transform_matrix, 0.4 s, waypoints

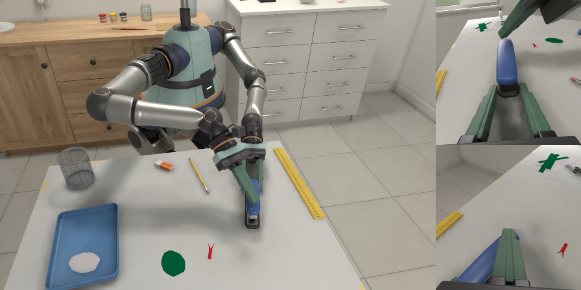R 591 -433 79, 77 -28 -58, -34 -94 0, 0. L 536 -337 12, 48 -80 -35, -86 -51 0, 37. Camera 837 -943 657, -46 66 -60, 82 57 0
right matrix: 0.544 -0.336 0.769 0.591 -0.191 -0.942 -0.277 -0.433 0.817 0.004 -0.577 0.079; gripper: 0.000
left matrix: 0.180 -0.858 0.481 0.536 -0.299 -0.514 -0.804 -0.337 0.937 0.001 -0.349 0.012; gripper: 0.037

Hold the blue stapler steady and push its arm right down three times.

right matrix: 0.545 -0.336 0.768 0.589 -0.191 -0.942 -0.276 -0.431 0.816 0.004 -0.578 0.033
left matrix: 0.186 -0.858 0.479 0.536 -0.304 -0.514 -0.803 -0.338 0.934 0.004 -0.356 0.009; gripper: 0.000
